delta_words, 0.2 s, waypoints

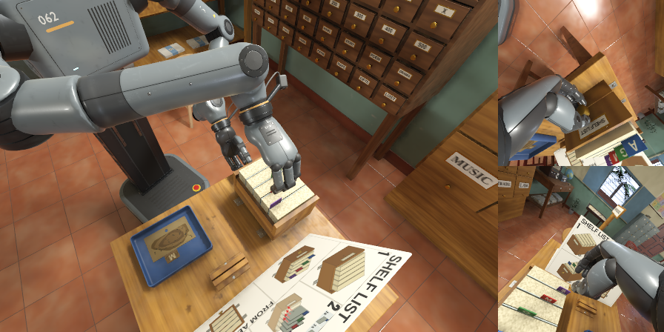R 76 426 270, 9 99 -12, 51 -15 -85, 19, tips 17 29 124, 25 64 125, 6 64 125, -14 65 121. L 8 600 426, 57 1 -82, 3 -100 1, 19, tips 17 -31 124, 25 -67 125, 6 -66 124, -14 -61 121. Camera 661, 1 82 57, 100 -2 0

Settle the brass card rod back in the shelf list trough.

R away 1 tipaway 0t500499500i500500500m500500500r500500500 L down 1 away 1 tipnear 17 tipleft 25 open 13t500509500i501494500m500495500r499492500
